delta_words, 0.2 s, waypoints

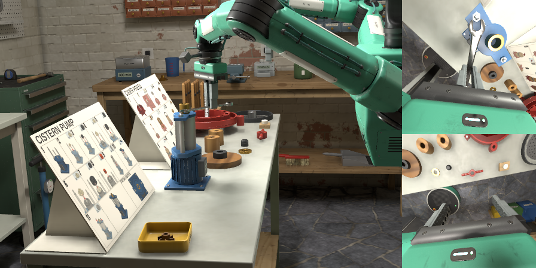R 249 200 2112, 0 100 0, 18 0 98, 110. L 19 281 1597, 0 100 0, -50 0 87, 12. Base. Camera 521, -1 23 97, 100 4 0

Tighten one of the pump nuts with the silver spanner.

R right 1 L right 2 down 10 away 2 close 12 B500500500
